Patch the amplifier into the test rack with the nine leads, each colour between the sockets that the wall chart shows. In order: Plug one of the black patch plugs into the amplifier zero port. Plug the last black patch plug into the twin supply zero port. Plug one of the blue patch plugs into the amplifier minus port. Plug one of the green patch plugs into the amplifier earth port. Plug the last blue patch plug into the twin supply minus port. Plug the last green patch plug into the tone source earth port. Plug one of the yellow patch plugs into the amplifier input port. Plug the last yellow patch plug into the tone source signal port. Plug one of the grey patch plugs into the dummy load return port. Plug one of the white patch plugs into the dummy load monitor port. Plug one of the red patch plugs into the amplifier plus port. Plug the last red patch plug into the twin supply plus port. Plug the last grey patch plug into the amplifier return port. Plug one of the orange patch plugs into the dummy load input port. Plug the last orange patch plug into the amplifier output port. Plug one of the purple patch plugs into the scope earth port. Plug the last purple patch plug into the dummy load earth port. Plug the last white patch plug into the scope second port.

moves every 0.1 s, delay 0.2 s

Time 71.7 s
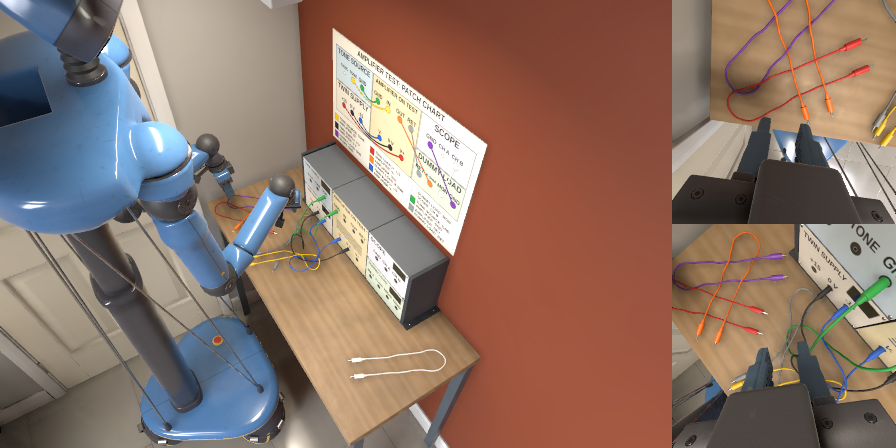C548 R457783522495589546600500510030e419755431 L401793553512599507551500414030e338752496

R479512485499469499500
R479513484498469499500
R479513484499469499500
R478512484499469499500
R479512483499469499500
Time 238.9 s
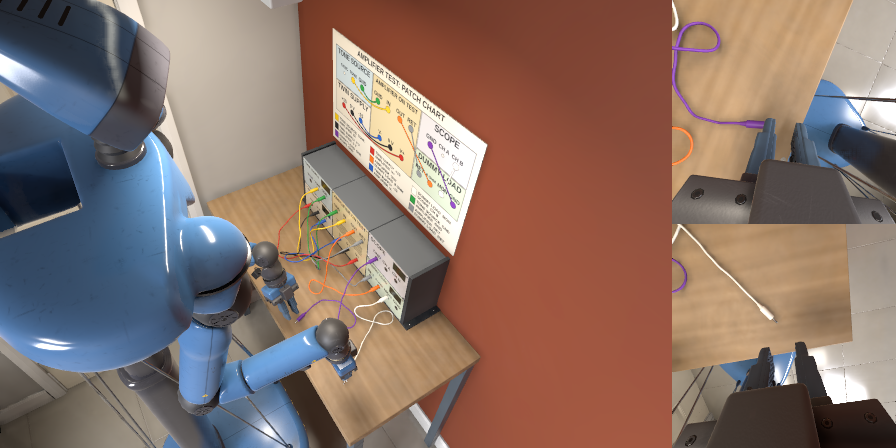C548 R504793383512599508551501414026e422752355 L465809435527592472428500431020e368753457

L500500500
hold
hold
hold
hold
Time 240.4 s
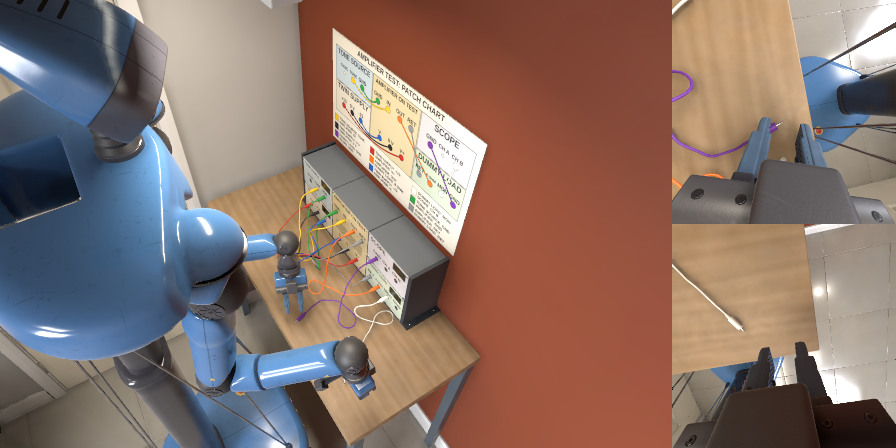C548 R515792369512599507552500415026e430754364 L467810440504591459401499488030e383755456

L505504506499534500500
R500500499 L505504506500532500500
L505504507500529500500
L504504506500522500500
L503502504500516500500
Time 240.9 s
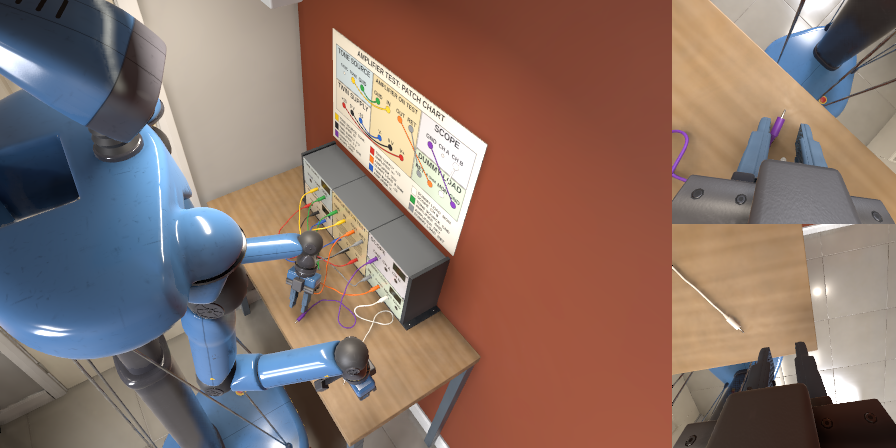C548 R515792369512599507552499415026e430754364 L469812443479591463413500549030e401755458

L501501502500508500500
L500500501500502500500
hold
hold
hold
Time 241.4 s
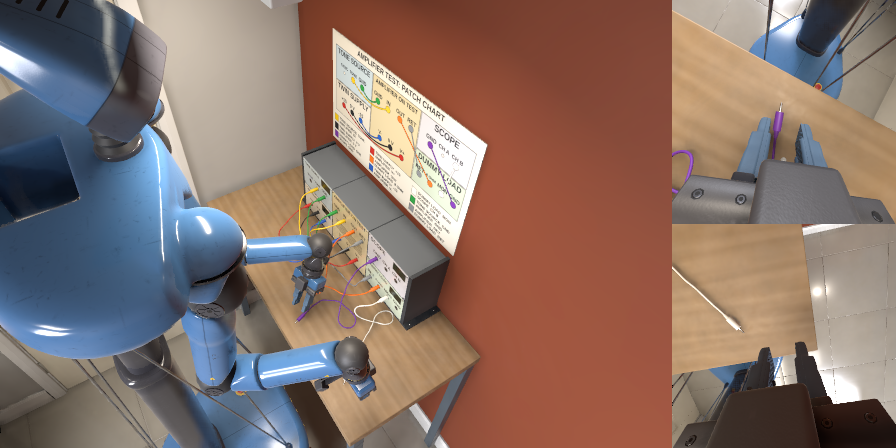C548 R515792369512599507552499415026e430754364 L470813445472590468424500565030e408754458

hold
L500500499
R500500499
hold
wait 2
L500509498
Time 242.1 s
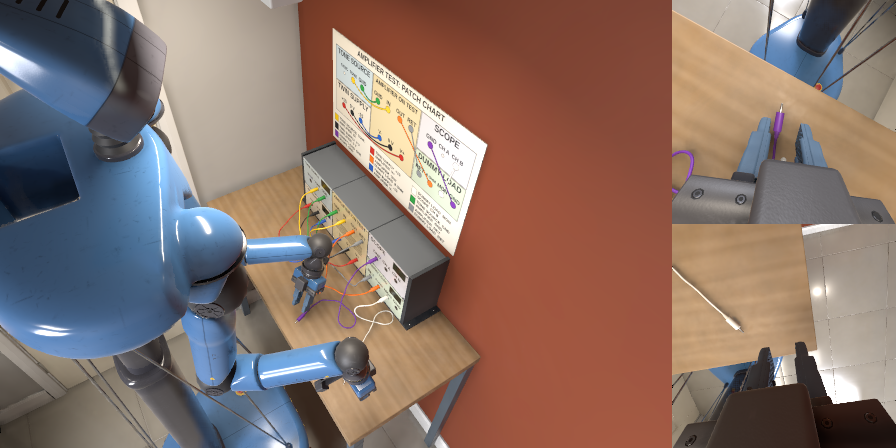C548 R515792369512599507552499414026e430754365 L470813445472590468424500565030e407754458

L501518496500500499500
L500521496
L500520497
L500518498
L500514499
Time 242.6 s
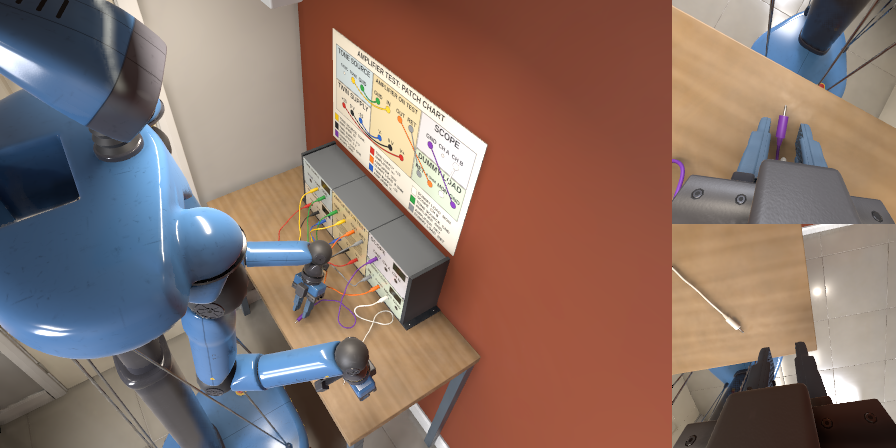C548 R515792369512599507552499415026e430754365 L471821443473591468424500565030e408754458

L500508500
hold
hold
L500500500501500500470
hold
hold
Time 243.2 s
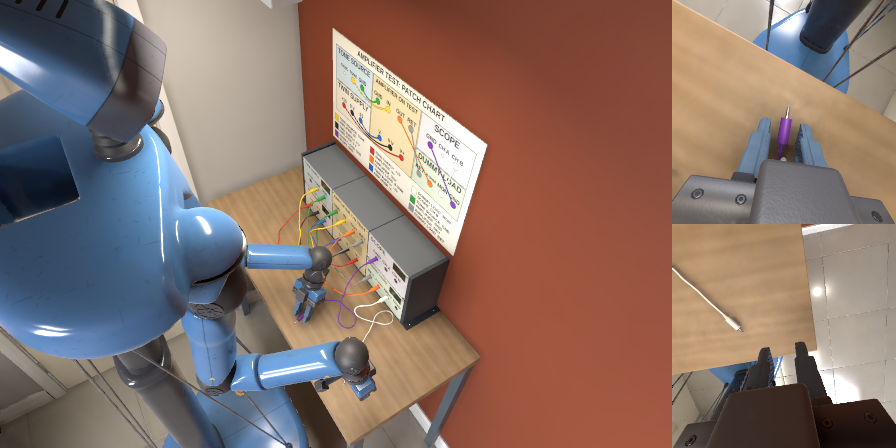C548 R515792369512599507552499415026e430754365 L471826443473591468424500565030e409754458

hold
hold
hold
hold
hold
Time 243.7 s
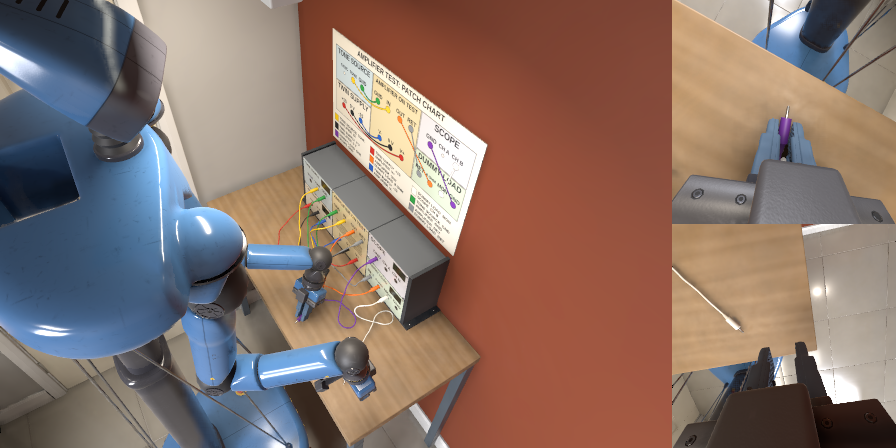C548 R515792369512599507552499415026e430754365 L471826443473591468424500565014e409754458

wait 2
L500488500
L500475500500498500500
L502467501499490500500
L504463502499481500500
L507463502500476500500
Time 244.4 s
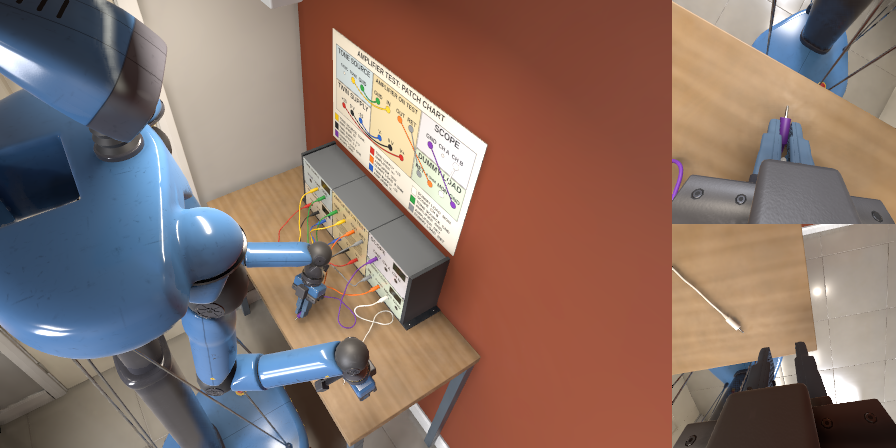C548 R515792369512599507552499415026e430754365 L471819443474591468422500563011e408754458

L509466501500473501500
L514473499500470501500
L518480496500468500500
L521486492500468500500
L522490491499468500500
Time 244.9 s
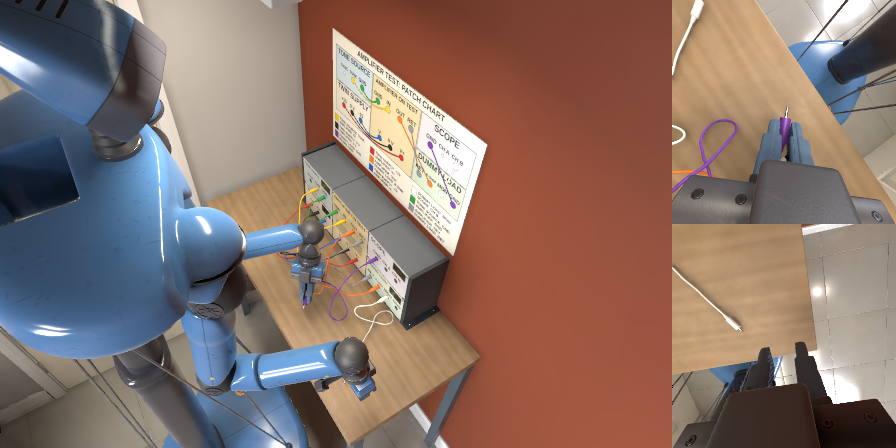C548 R515792369512599507552499415026e430754365 L477801443493591459402500517011e402755458

L523493491499468500500
L524494492500467500500
L523494492500467500500
L523495492500467499500
L522497492500468500500
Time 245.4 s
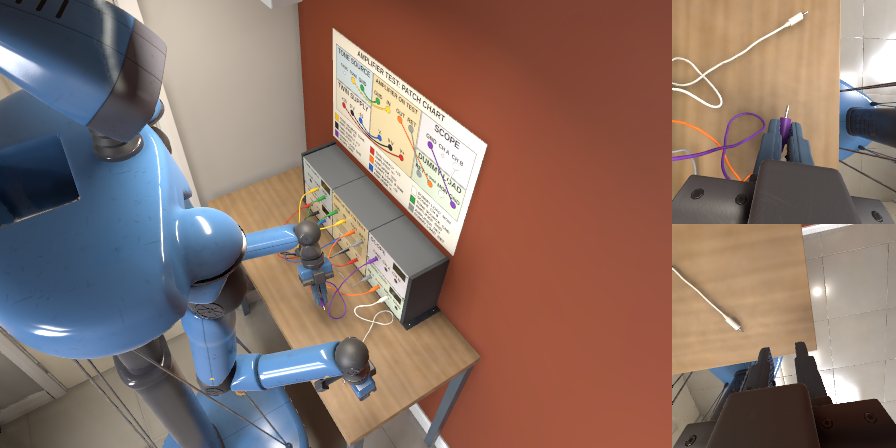C548 R515792369512599507552499415026e430754365 L489797439518591462410500457011e400755457

L522499493500468500500
L522500493500467500500
L521502493500467500500
L521503494500467500500
L521505494500467500500
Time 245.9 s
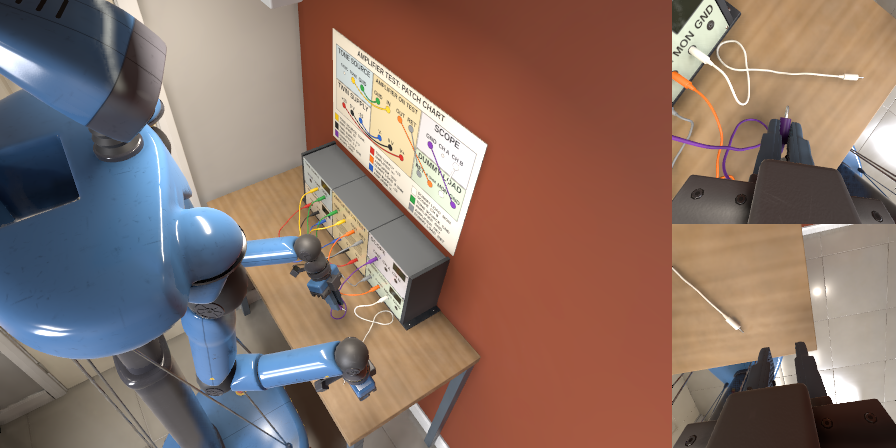C548 R515792369512599507552499415026e430754365 L501796434536591480452500413011e401755456

L521506494500468500500
L519507494500468500500
L519507494500467500500
L519508494500468500500
L520513496500471500500
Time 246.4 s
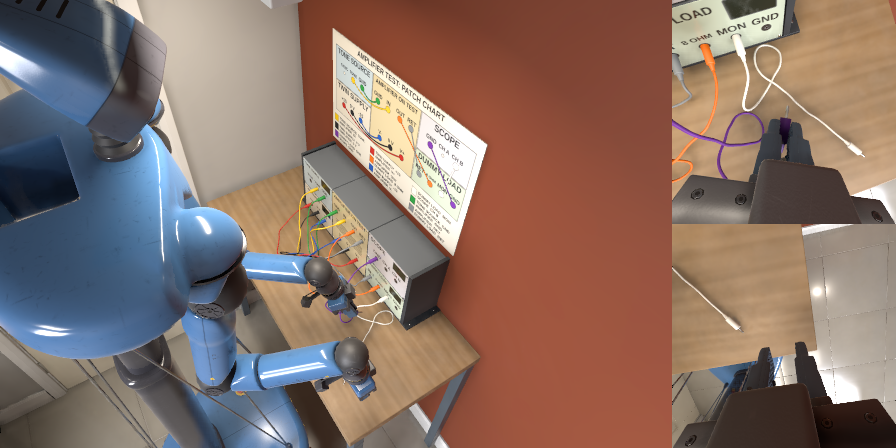C548 R515792369512599507552499415026e430754365 L512799431541591503505501400011e411753451

L521518500499475500500
L523523507499485499500
L524526513500494499500
L524521516
L523513515
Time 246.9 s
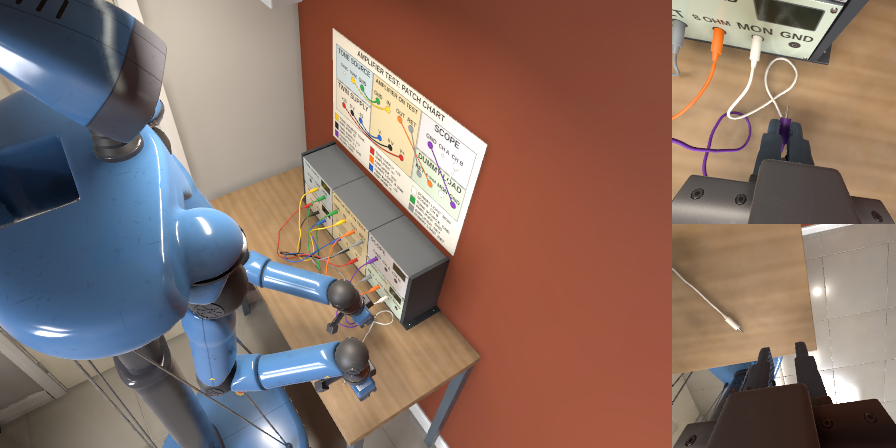C548 R515792369512599507552499415026e430754365 L525809431536591522552500414011e427747444

L521507513
L517503511
L510500506
hold
L499500501
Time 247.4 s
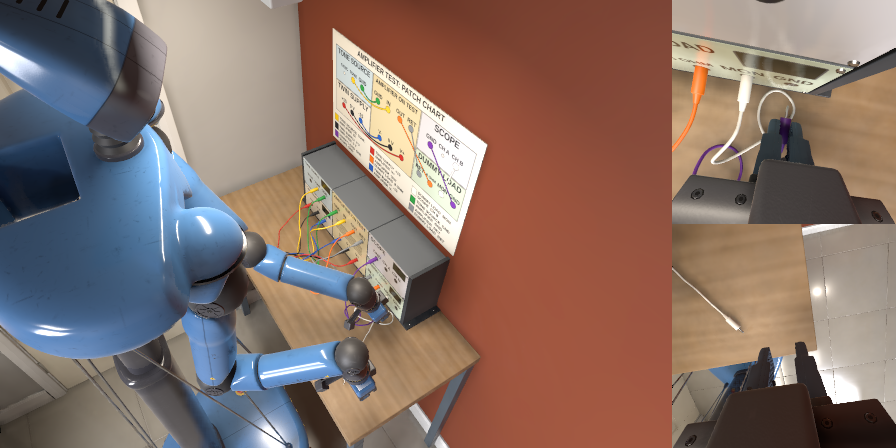C548 R515792369512599507552499415026e430754365 L536815438536591522552500415011e440740444

hold
hold
hold
L503500502
L507500504
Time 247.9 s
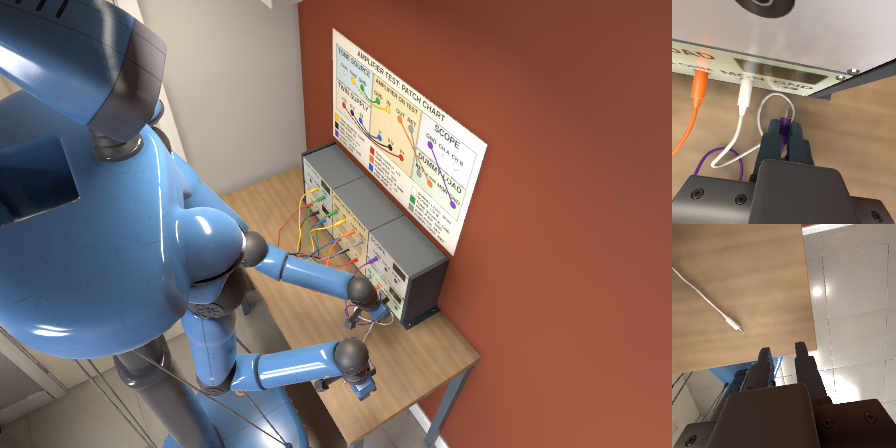C548 R515792369512599507552499415026e430754365 L536815439536591522552500415011e441739444

L509499505
L509499505
L508500506
L509499506
L510499506
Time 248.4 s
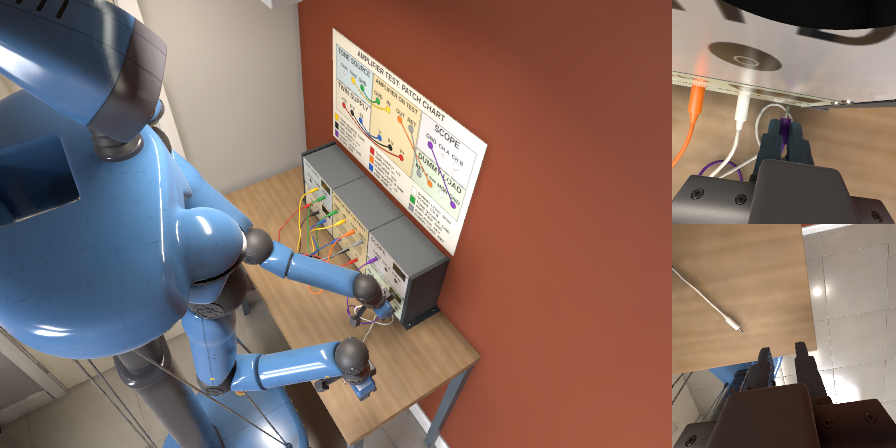C548 R515792369512599507552499415026e430754365 L540815441536591522552500415011e445737445

L512499507
L515499509
L517499510
L515499509
L514499508
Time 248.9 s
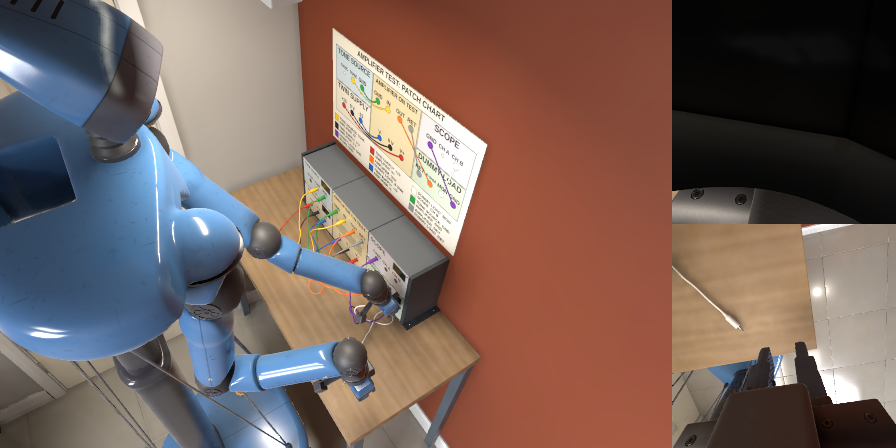C548 R514792368513599507552499414026e430754364 L543815443534592521552501415011e452731445

L507499504
L500499500
L499499499
hold
hold
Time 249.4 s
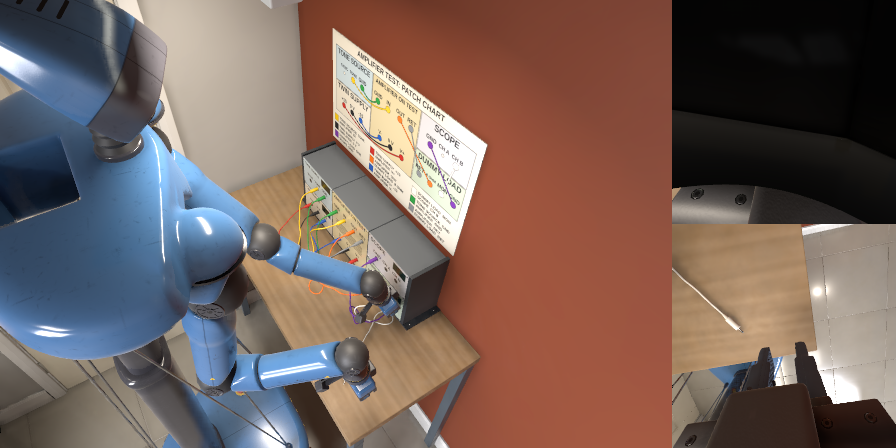C548 R515792369512599507552499415026e430754365 L543815443535591521552500415011e450733445

hold
L500500500500500500500 B500500500
hold
hold
hold
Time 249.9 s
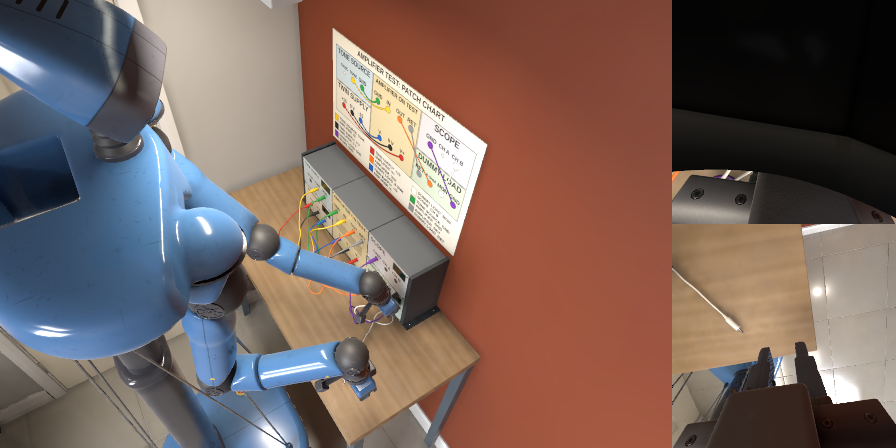C548 R515792369512599507552499415026e430754365 L543815443535591522552500414011e450733445

hold
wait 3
L500500500500500500512
hold
hold
hold
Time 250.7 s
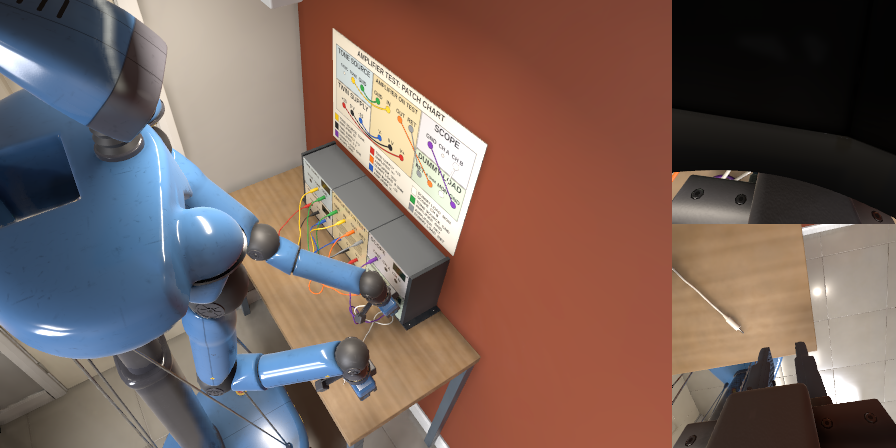C548 R515792369512599507552499415026e430754365 L543815443535591521552500414011e449733445

L500499500500500500506
hold
R500499500500500500504 L499500500
R500500501500504500500 L494497496
R499502503500511500500 L485490490
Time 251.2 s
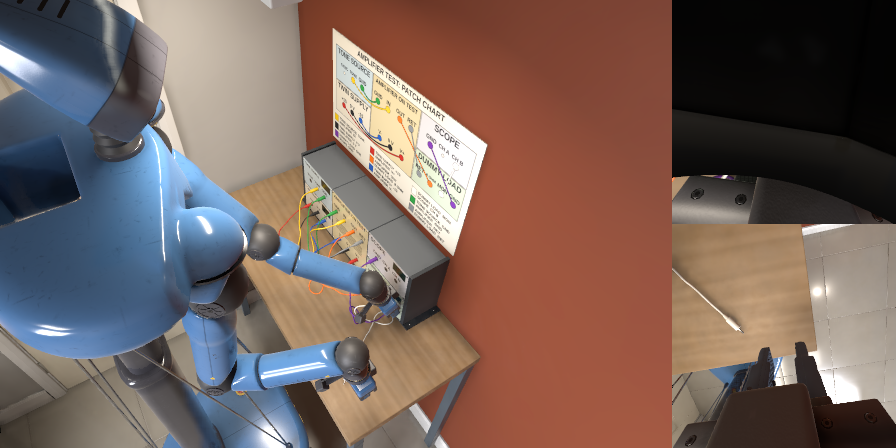C548 R515792369512599507552499415026e430754365 L544815443535591521552500414026e449733445

R497503505500518499500 L474486483
R496503508500525499500 L464483478
R497504510501530499500 L453484481
R497504511501532499500 L445488492500499501500
R497505512500533499500 L441492502499499502500
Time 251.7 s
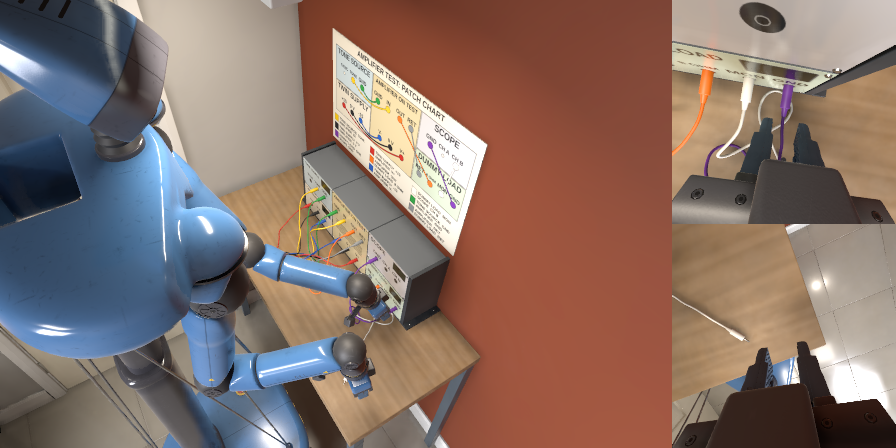C548 R514793371514599503528499404030e428754363 L533809436535591521552500414026e436743445

R497505512500533499500 L440494509498500503500
R497505511500533498500 L440495512498500504500
R497505511500534498500 L440495512498500504500
R496505511500534499500 L439495513498500503500
R496504511500533500500 L440495515499500503500
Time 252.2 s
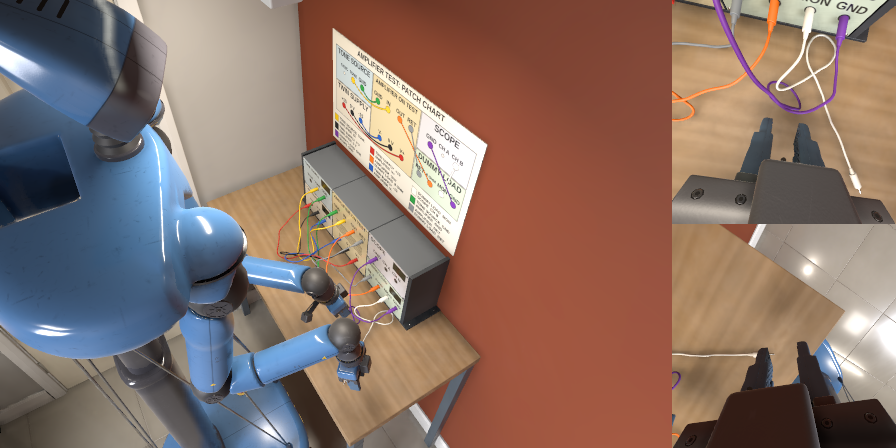C548 R513796378516599494467499406030e428754360 L501804437532593519552500415026e407754451

R496504511499533499500 L442494520499500504500
R496505511499533499500 L444494525498500505500
R496505512499533499500 L446494530497500505500
R496505512499534499500 L450493535498500504500
R495505512500534500500 L455492540498500504500
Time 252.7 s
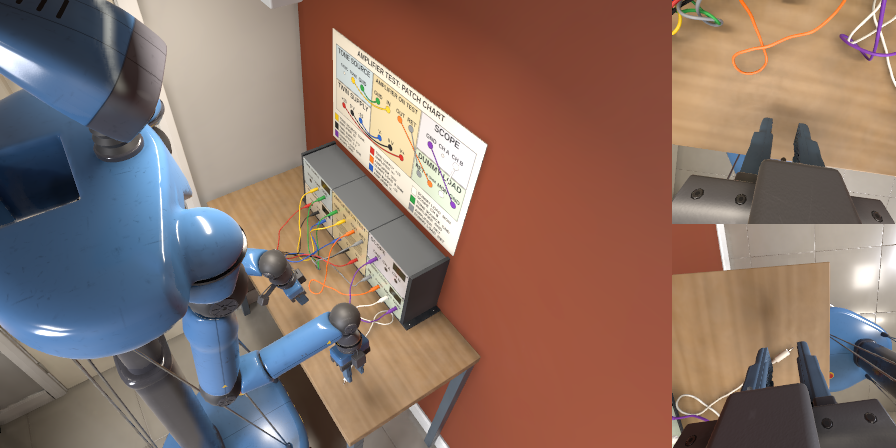C548 R511799384510598484417499444030e434755359 L469801447526595516552500414026e378755461

R495505512500533500500 L460492544498500505500
R496505511499532499500 L466492547498500505500
R496505511500531499500 L472492548498500504500
R497509511500529500500 L476493549498500504500
R497517509499525501500 L480493550499500504500
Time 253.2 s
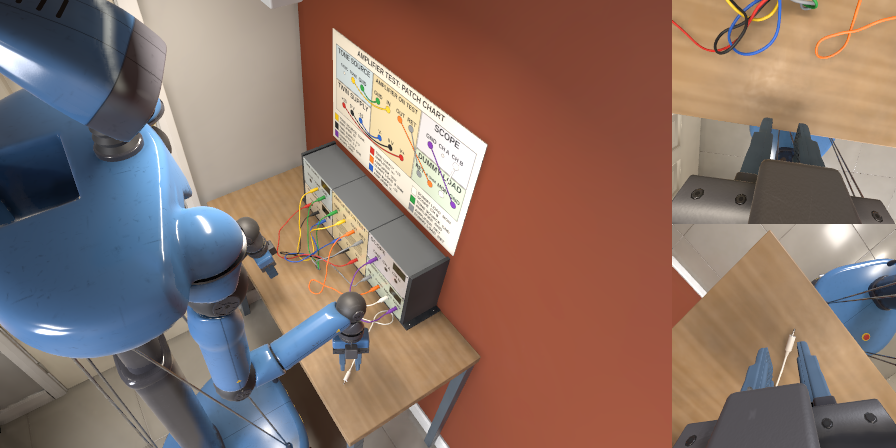C548 R508802390499598479400500504030e441756362 L446796470519598511551500414026e357749452

R497523507499519501500 L483494547499499504500
R498524504500510500500 L487495536499499503500
R499518502500503500500 L492497523500500502500
R499508500 L496499511
hold
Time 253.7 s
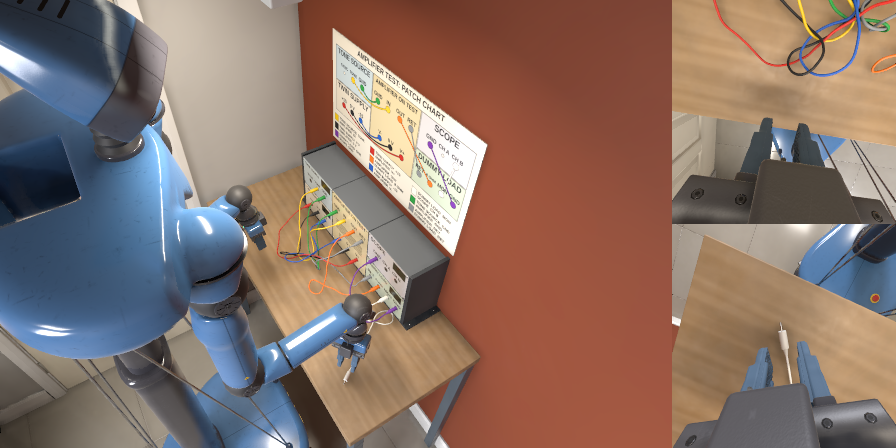C548 R507812395490597480409500542030e445756364 L436793494513599507552499415026e369751438

hold
hold
hold
hold
R500500501 L501500501
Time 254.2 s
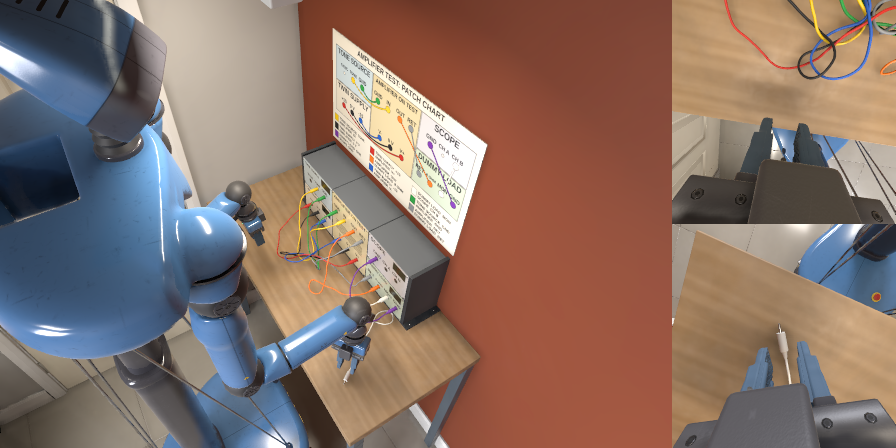C548 R506814395490597480410500543030e445756364 L435792496512599507552500414026e371752439

L501500501
hold
hold
R501508500500502500500
R502517499500503500500
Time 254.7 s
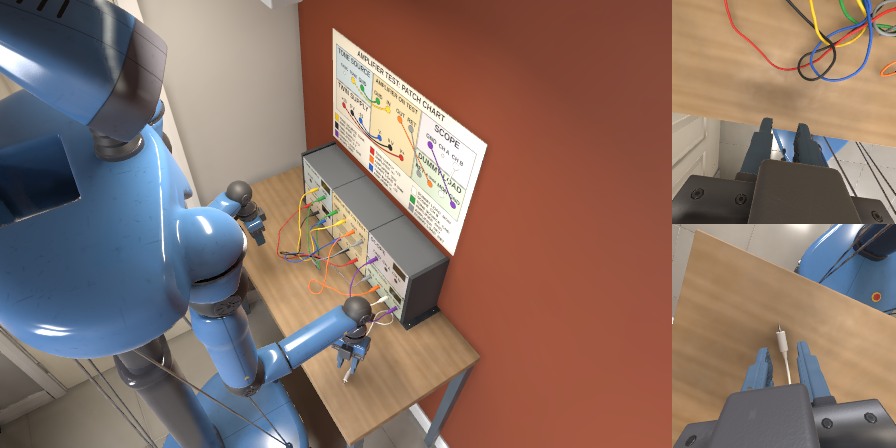C548 R507814395490597480410500543030e445756364 L435793497512599507552500414026e372752439

R502521499501503499500
R501522499501503499500
R500519499
R500514500
R500507500
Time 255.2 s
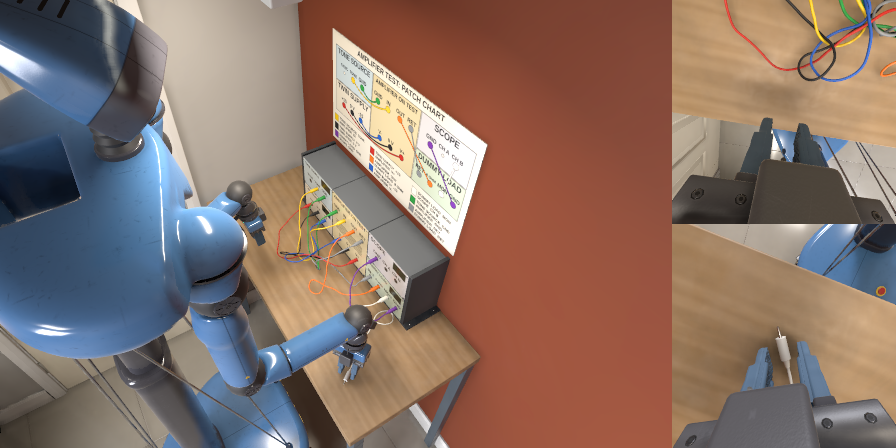C548 R507823394489598481412500547030e446756364 L435793497512599507552500414026e372752439

R500502500
hold
R500500500500500500470
hold
hold
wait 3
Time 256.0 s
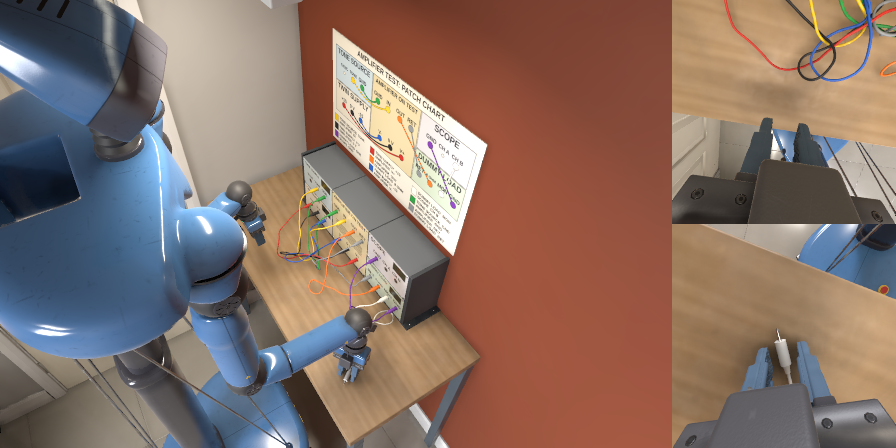C548 R507826394490598481412500547030e446756365 L435792497512599507552500414026e372752439

hold
hold
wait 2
R500488500500499500500
R500477500500497500500
R502474503500488500500
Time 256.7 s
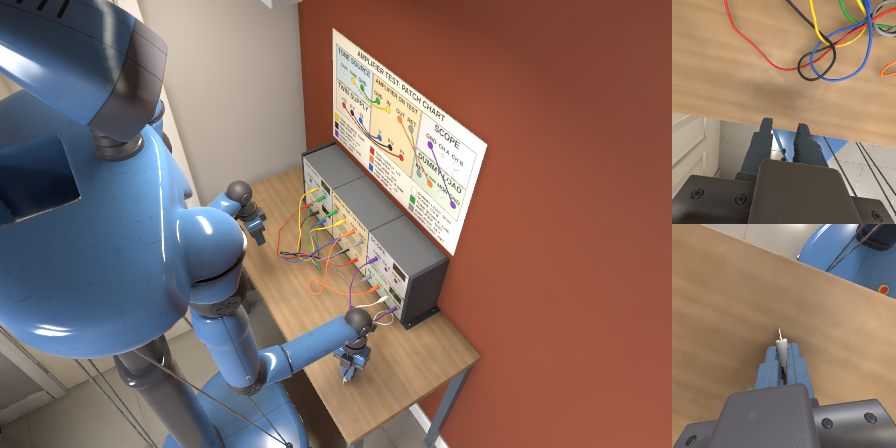C548 R507826394490598481412500547011e446756365 L435793497512599507552500414026e372752439

R504475506499478500500
R506478509499472500500
R507480512500469501500
R508481515500469501500
R508482517500470500500
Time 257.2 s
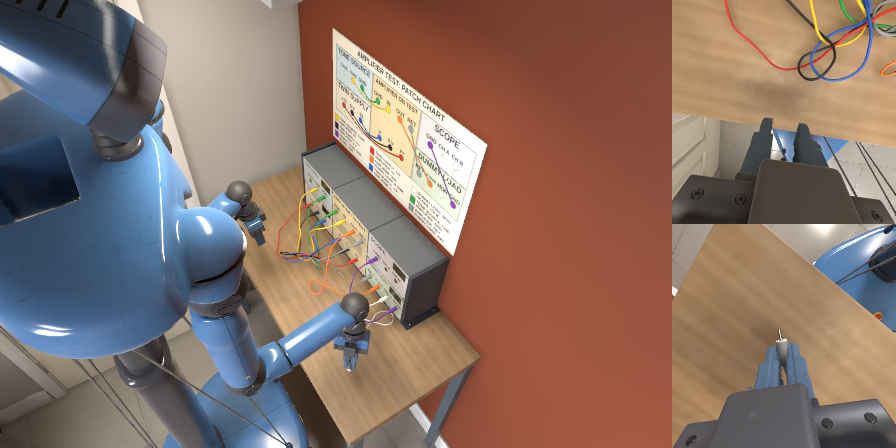C548 R509813397497598478401500513011e445756364 L435792497512599507552500414026e372752439

R508482518500469500500
R508482518500469500500
R509481519501470500500
R509481520500470500500
R508482520500470500500
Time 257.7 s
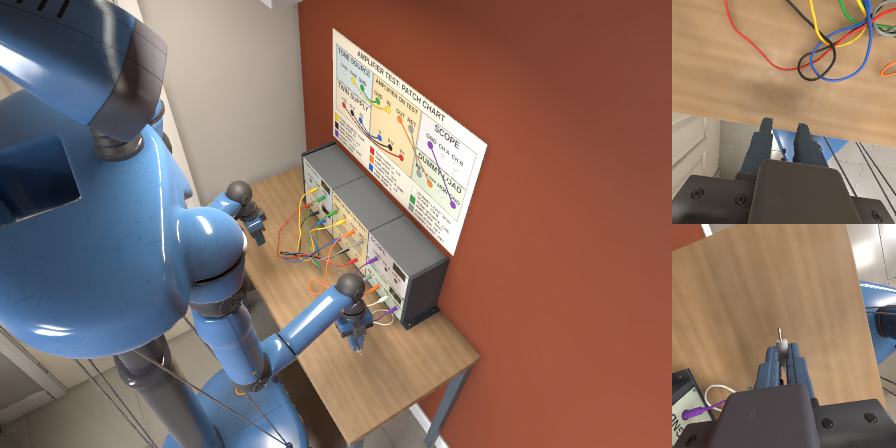C548 R514802407510598480410500455011e448756366 L435792497512599507552500414026e372752439

R508482520500470501500
R508482520500470501500
R507482520500469500500
R507481520500469500500
R507481520500470500500
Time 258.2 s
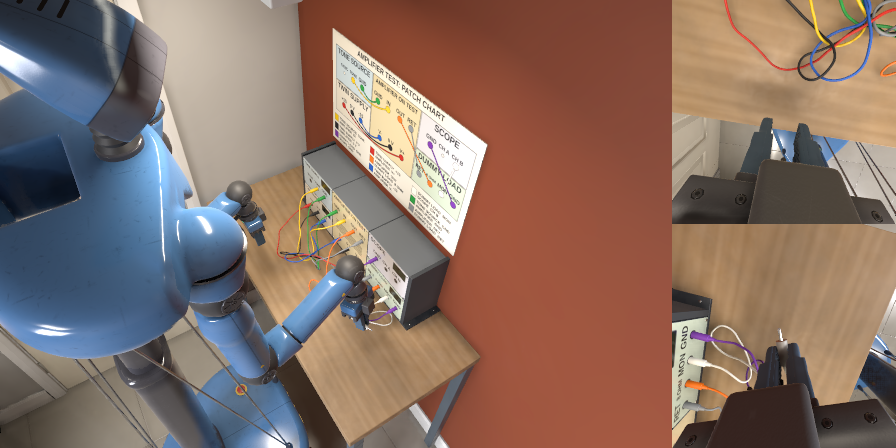C548 R519792418518598489449499414011e452755370 L435793497512599507552500414026e372752439

R507482520501470500500
R507482520501470500500
R507481520500470500500
R507482520500469500500
R507483521500469500500
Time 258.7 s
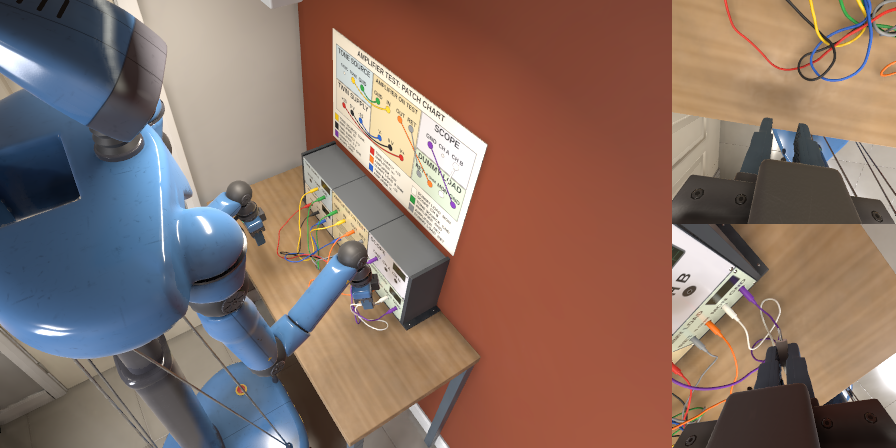C548 R523782429522598501505500400011e457755375 L435792497512599507552500414026e372752439

R507487520500472500500
R511504518500480500500
R516522515500489500500
R517523512
R515515510
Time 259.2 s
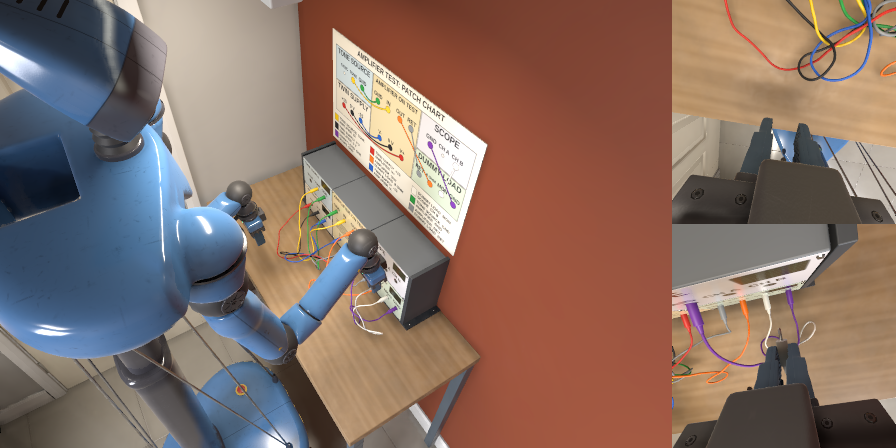C548 R527777439519598511549500413011e464752382 L435792497512599507552500414026e372752439

R509507505500500500500
hold
hold
hold
hold
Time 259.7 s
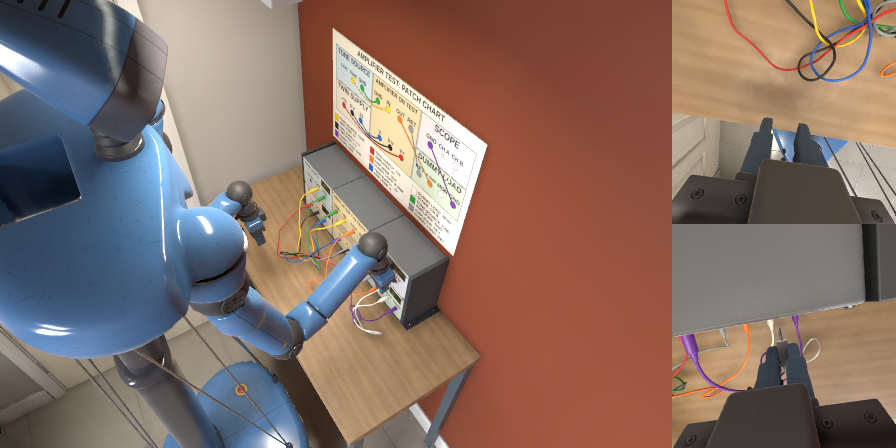C548 R533785443518598511552500415011e467751384 L435793497512599507552500414026e372752439

hold
hold
R499500500
R499500500
hold
hold
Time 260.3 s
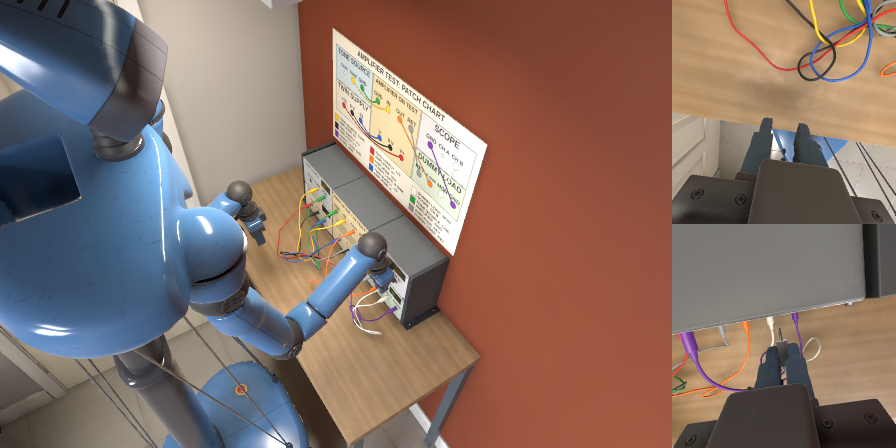C548 R533785443518598511552500415011e467751384 L435793497512599507552500414026e372752439

R504501502501500499500
R509501505501500497500
R510501506
R509500506501500499500
R509500506
R509499506
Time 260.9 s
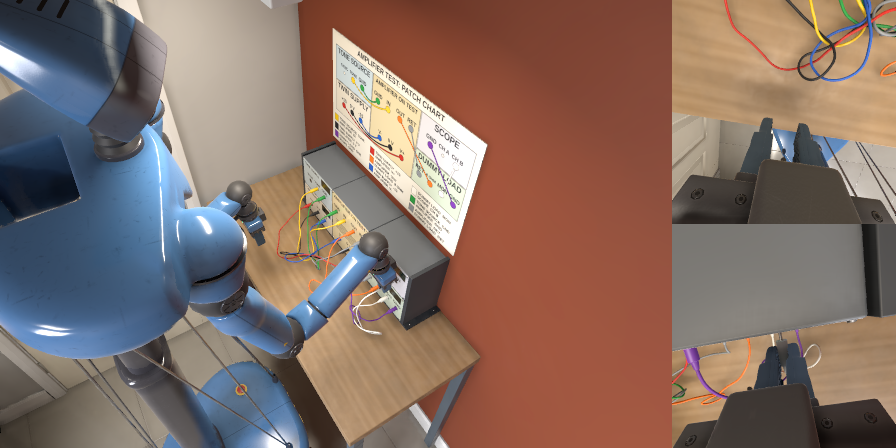C548 R536785445521597512552499415011e468751385 L435792497512599507552500414026e372752439

R511499506
R515499509
R518500511
R521500513
R520501512
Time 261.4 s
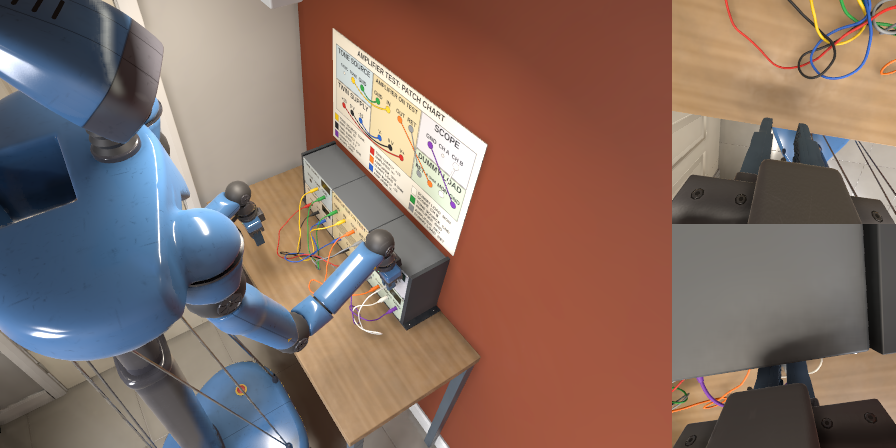C548 R539785446519597512552500415011e472749388 L434792496512599507552500414026e371752439

R514501508
R507501504
R500501500
R499501499
hold
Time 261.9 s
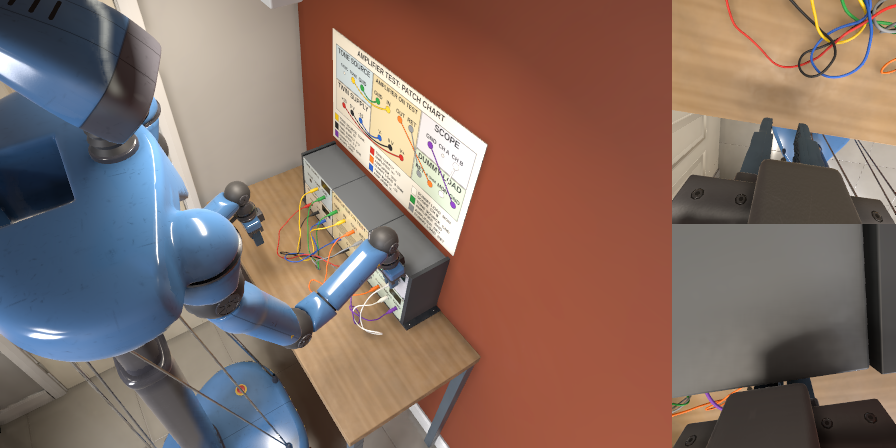C548 R541785448519598511552500415011e473748390 L434792496512599507552500414026e371752439

hold
R500501500
hold
hold
R499501500500500501512
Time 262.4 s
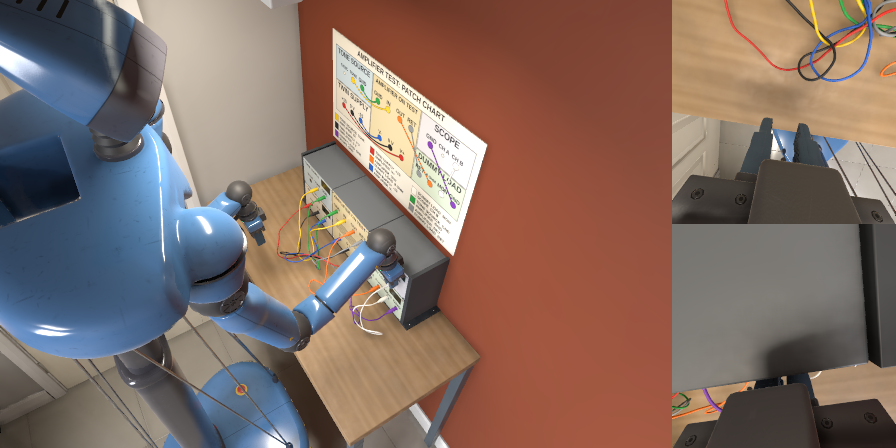C548 R541785448521597513552500415011e472749388 L435792497512599507552500414026e372752439

hold
hold
hold
hold
hold
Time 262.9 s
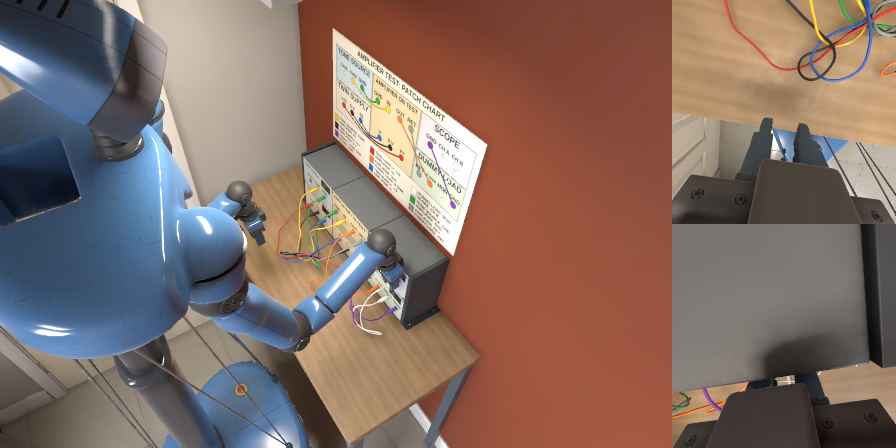C548 R540785448521597513552500415023e472749388 L435793497512599507552500414026e372752439

R500500499500500500503
hold
R498494499
R494484497
R488476490
R482470480499501500500
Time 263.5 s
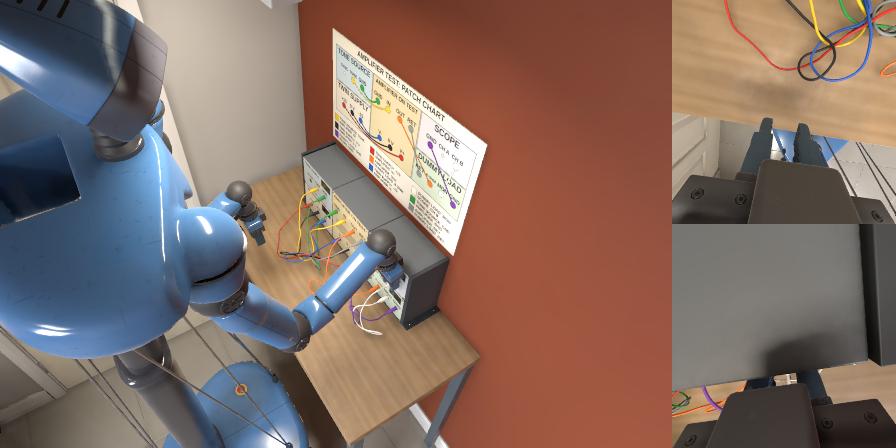C548 R540784447520597513552500415026e471749388 L435792497512599507552500414026e372752439

R477478469499501501500
R473497459499500502500
R473512453498500502500
R474517451498500502500
R474518451498500503500
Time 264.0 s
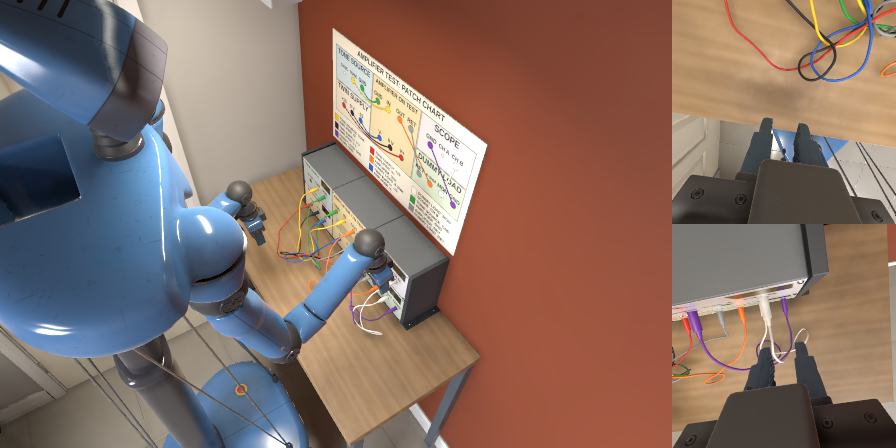C548 R530774434520597512552500414026e464753380 L435793497512599507552500414026e372752439

R474518452
R474518453499500502500
R474518453498500502500
R474517454498500502500
R476516456498500502500
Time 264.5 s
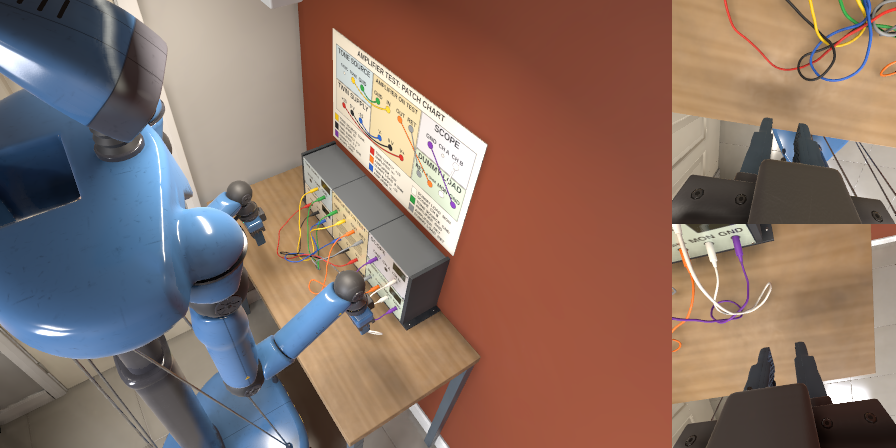C548 R515784408516598510552500414026e443756363 L435792497512599507552500414026e372752439

R480514464498500502500
R486510474
R492506484
hold
hold
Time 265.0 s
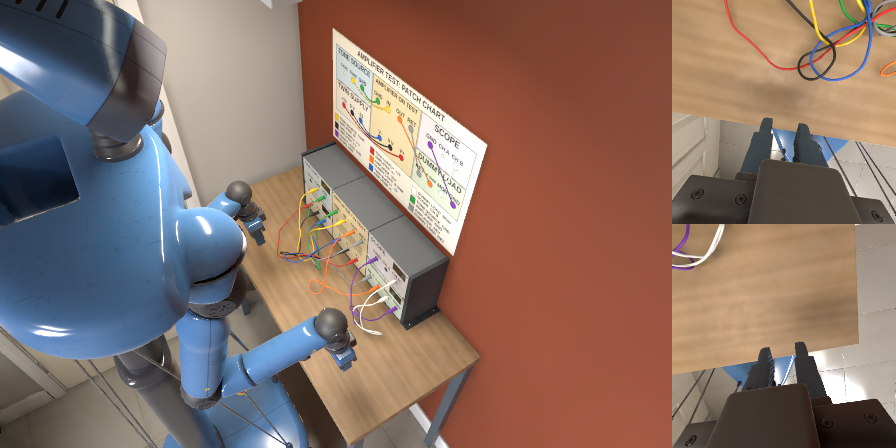C548 R503792387513599508552500415026e423752356 L435792497512599507552500414026e372752439

hold
R500500500500500501500
hold
hold
hold
